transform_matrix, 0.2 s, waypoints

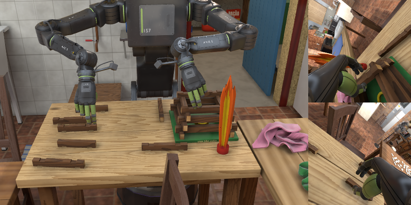R 553 -272 117, 0 1 -100, 100 0 0, 31, tips 14 24 124, 23 70 125, 6 69 125, -10 40 66, -21 39 60. L 517 122 147, -1 33 -95, -100 -4 0, 30, tips 15 -24 124, 24 -69 125, 6 -70 125, -10 -41 61, -22 -40 57. Base. Camera 1632 -93 733, -89 4 -46, 5 100 -1
right matrix: -0.003 1.000 -0.003 0.553 1.000 0.003 0.009 -0.272 0.009 -0.003 -1.000 0.117; gripper: 0.031; thumb: 0.014 0.024 0.124; index: 0.023 0.070 0.125; middle: 0.006 0.069 0.125; ring: -0.010 0.040 0.066; little: -0.021 0.039 0.060
left matrix: 0.039 -0.999 -0.013 0.517 -0.945 -0.041 0.325 0.122 -0.326 0.000 -0.945 0.147; gripper: 0.030; thumb: 0.015 -0.024 0.124; index: 0.024 -0.069 0.125; middle: 0.006 -0.070 0.125; ring: -0.010 -0.041 0.061; little: -0.022 -0.040 0.057
base: 0.000 0.000 0.000

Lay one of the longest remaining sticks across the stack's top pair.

right matrix: 0.085 0.996 -0.002 0.621 0.996 -0.085 0.004 -0.330 0.004 -0.002 -1.000 0.093; thumb: 0.015 0.023 0.124; middle: 0.006 0.070 0.125; ring: -0.010 0.040 0.065
left matrix: 0.031 -0.999 -0.007 0.483 -0.974 -0.032 0.225 0.190 -0.225 0.000 -0.974 0.181; thumb: 0.015 -0.025 0.124; ring: -0.010 -0.040 0.065; little: -0.021 -0.040 0.059
